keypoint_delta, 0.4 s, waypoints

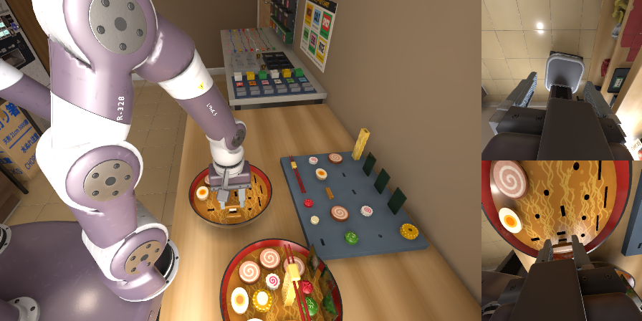R -38 492 390, 0 100 1, 100 0 10, 39. L -441 516 513, 0 100 0, 100 0 -9, 94. Base. Camera 594, -2 67 75, 100 3 0

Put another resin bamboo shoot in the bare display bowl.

R500505498511501503491500501 L500500500 B500500500
